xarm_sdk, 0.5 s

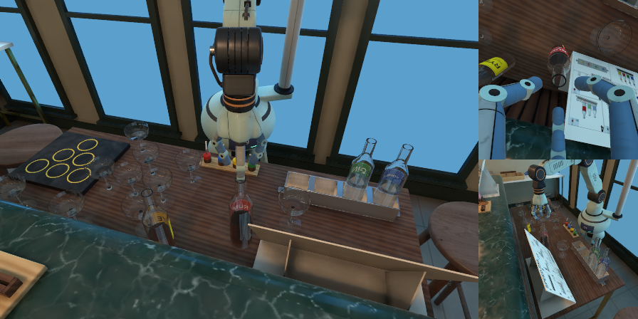R 536 -128 296, 0 0 -100, 65 76 0, 50, tips 0 -33 146, 29 17 146, -29 17 147. Base. Camera 1004 -227 714, -75 16 -64, 21 98 -1
arm.set_servo_cartesian([535.9, -127.9, 295.9, -179.9, 0.1, 139.3])
arm.set_gripper_position(298)
arm.move_thumb(0.0, -32.6, 146.5)
arm.move_index(28.6, 16.6, 146.5)
arm.move_middle(-28.7, 16.5, 146.6)
base.move(0.0, 0.0, 0.0)

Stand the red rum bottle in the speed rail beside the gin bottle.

arm.set_servo_cartesian([536.2, -126.1, 263.8, -180.1, 0.6, 139.8])
arm.set_gripper_position(219)
arm.move_thumb(0.0, -28.3, 146.3)
arm.move_index(24.3, 14.3, 146.3)
arm.move_middle(-24.3, 14.3, 146.4)
